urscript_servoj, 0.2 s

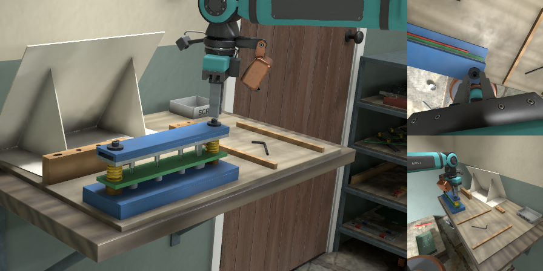R joints -44 -9 103 0 85 169, 427 349 159, 0 0 -100, 82 -58 0, 21. Base. Camera -734 896 493, 87 -39 -29, -39 -92 7
servoj([-0.7624, -0.1533, 1.8062, -0.0019, 1.4887, 2.9495])
rq_move(206)
set_base([0.000, 0.000, 0.0000])

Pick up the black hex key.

servoj([-0.7186, -0.1612, 1.7865, -0.0009, 1.5127, 2.7446])
